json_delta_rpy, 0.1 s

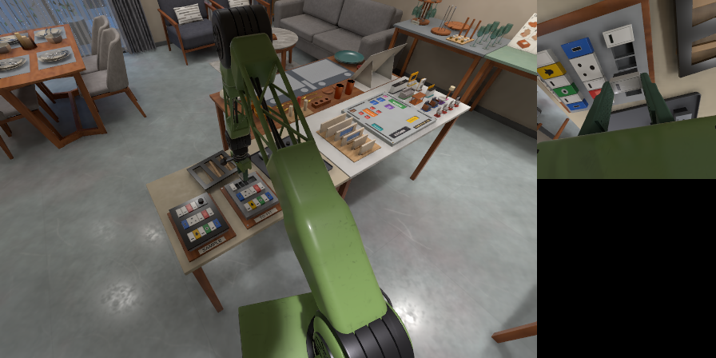R 824 157 91, 1 -1 -100, 92 40 0, 44. Head -11 49. Camera 17 181 987, 65 -12 -75, -18 -98 0

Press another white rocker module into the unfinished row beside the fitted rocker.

{"arm": {"position": {"x": -3.5, "y": 8.6, "z": -2.9}, "rotation": {"roll": 0.2, "pitch": 0.0, "yaw": -0.2}, "grip": 0.35}}
